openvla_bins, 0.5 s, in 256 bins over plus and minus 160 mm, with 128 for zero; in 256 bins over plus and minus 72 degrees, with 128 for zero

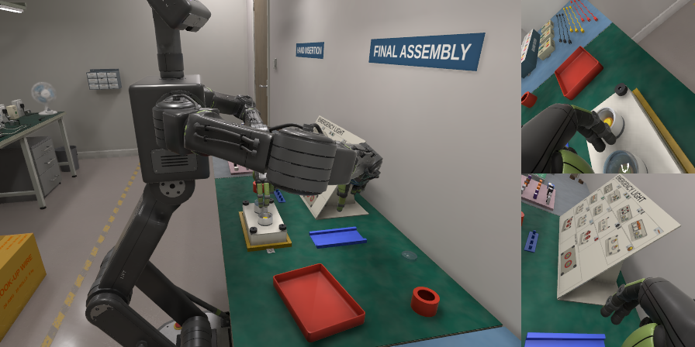R 230 74 905, -8 82 56, 30 -52 80, 55, tips 15 12 124, 24 82 126, 6 81 125, -10 40 66, -21 39 59. L 3 86 1059, 2 93 36, -19 -35 92, 54, tips 15 -11 125, 24 -80 125, 6 -80 125, -10 -40 59, -22 -39 54. Base. Camera 564, -1 -93 -37

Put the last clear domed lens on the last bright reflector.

194 168 123 117 158 141 147 128 128 128 128 128 128 128 128 128 128 128 128 128 128 128 151 94 137 113 109 118 137 128 127 128 128 128 128 128 128 128 128 128 130 128 128 129 128 128 128
